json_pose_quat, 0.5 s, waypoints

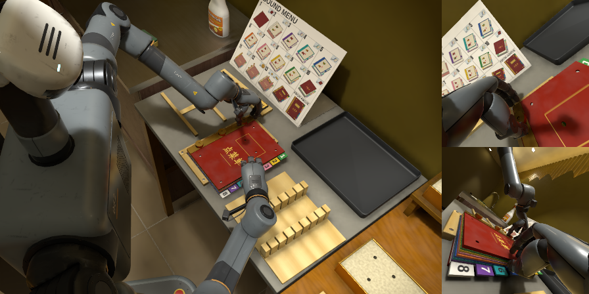R 424 260 42, 7 64 -77, 8 76 64, 12, tips 17 32 124, 25 61 125, 6 61 124, -14 61 121. L 466 475 52, -1 0 -100, -89 -45 1, 46, tips 17 -11 124, 26 -74 125, 6 -74 124, -13 -40 67. Base. Camera 261 -395 1042, 8 61 -79, 99 -13 -1
{"right": {"position": [0.424, 0.260, 0.042], "rotation": [0.020, 0.050, 0.939, 0.340], "gripper": 0.012, "thumb": [0.017, 0.032, 0.124], "index": [0.025, 0.061, 0.125], "middle": [0.006, 0.061, 0.124], "ring": [-0.014, 0.061, 0.121]}, "left": {"position": [0.466, 0.475, 0.052], "rotation": [0.004, 0.852, -0.523, -0.006], "gripper": 0.046, "thumb": [0.017, -0.011, 0.124], "index": [0.026, -0.074, 0.125], "middle": [0.006, -0.074, 0.124], "ring": [-0.013, -0.040, 0.067]}, "base": [0.000, 0.000, 0.000]}

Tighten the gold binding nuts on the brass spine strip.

{"right": {"position": [0.424, 0.261, 0.041], "gripper": 0.010, "thumb": [0.018, 0.035, 0.123], "index": [0.025, 0.062, 0.125], "middle": [0.006, 0.060, 0.124], "ring": [-0.013, 0.061, 0.121]}, "left": {"position": [0.466, 0.485, 0.052], "rotation": [0.000, 0.852, -0.523, -0.004], "gripper": 0.006, "thumb": [0.018, -0.038, 0.120], "index": [0.025, -0.064, 0.123], "middle": [0.006, -0.064, 0.123], "ring": [-0.013, -0.040, 0.062]}}
